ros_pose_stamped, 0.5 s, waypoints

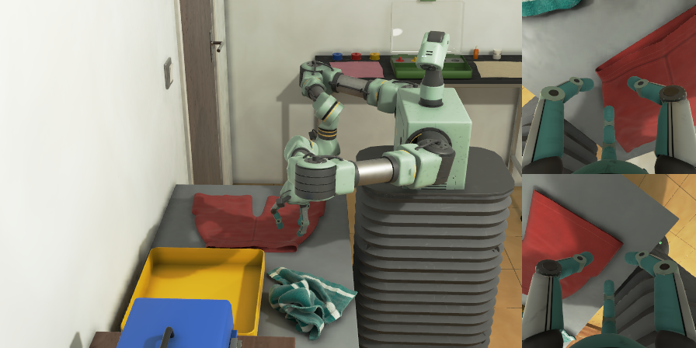R 327 -127 890, 8 0 -100, -100 0 -8, 53, tips 0 -35 147, 30 17 147, -30 17 147. L 407 146 874, 8 0 -100, 100 0 8, 55, tips 0 39 147, 29 -17 147, -29 -17 147. Base. Camera 342 1838 1891, 8 -89 -45, -100 -8 -2
right_pose: {position: {x: 0.3267, y: -0.1272, z: 0.8901}, orientation: {x: -0.706, y: 0.707, z: -0.030, w: 0.027}}
right_gripper: {position: 0.0533}
right_thumb: {thumb_x: 0.0000, thumb_y: -0.0350, thumb_z: 0.1466}
right_index: {index_x: 0.0298, index_y: 0.0173, index_z: 0.1467}
right_middle: {middle_x: -0.0298, middle_y: 0.0173, middle_z: 0.1467}
left_pose: {position: {x: 0.4072, y: 0.1462, z: 0.8744}, orientation: {x: 0.707, y: 0.706, z: 0.030, w: 0.030}}
left_gripper: {position: 0.0549}
left_thumb: {thumb_x: 0.0000, thumb_y: 0.0391, thumb_z: 0.1466}
left_index: {index_x: 0.0289, index_y: -0.0170, index_z: 0.1465}
left_middle: {middle_x: -0.0292, middle_y: -0.0167, middle_z: 0.1465}
base: {forward: 0.0000, left: 0.0000, turn_left: 0.000}

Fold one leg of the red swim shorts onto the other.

right_pose: {position: {x: 0.3266, y: -0.1272, z: 0.8901}, orientation: {x: -0.706, y: 0.707, z: -0.030, w: 0.027}}
right_gripper: {position: 0.0530}
right_thumb: {thumb_x: 0.0000, thumb_y: -0.0357, thumb_z: 0.1468}
right_index: {index_x: 0.0299, index_y: 0.0169, index_z: 0.1469}
right_middle: {middle_x: -0.0299, middle_y: 0.0169, middle_z: 0.1469}
left_pose: {position: {x: 0.4075, y: 0.1459, z: 0.8701}, orientation: {x: 0.708, y: 0.705, z: 0.030, w: 0.030}}
left_gripper: {position: 0.0530}
left_thumb: {thumb_x: 0.0000, thumb_y: 0.0346, thumb_z: 0.1467}
left_index: {index_x: 0.0295, index_y: -0.0174, index_z: 0.1469}
left_middle: {middle_x: -0.0302, middle_y: -0.0175, middle_z: 0.1469}
base: {forward: 0.0002, left: 0.0000, turn_left: 0.000}
